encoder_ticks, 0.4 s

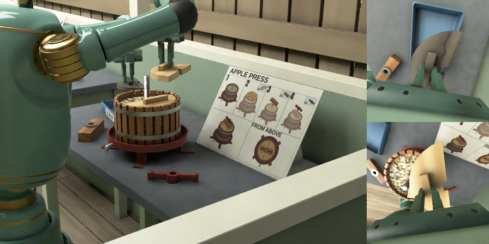R joints 117 19 -94 86 -112 114 -1, 516 -68 1052, -1 -1 -100, 50 -87 0, 17. L joints 85 37 -66 64 114 -120 -45, 615 316 910, -1 -2 -100, 94 -33 0, 17. Torso joints 274. Base. Camera -470 -1376 1404, 60 74 -32, 78 -63 0
3381,2270,976,3025,777,3347,2035,17,3010,2469,1294,2781,3351,683,1540,17,274,0,0,2048

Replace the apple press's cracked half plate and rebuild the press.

3378,2068,1020,2889,762,3374,2349,0,2931,2448,1312,2715,3233,807,1463,0,274,0,0,2048
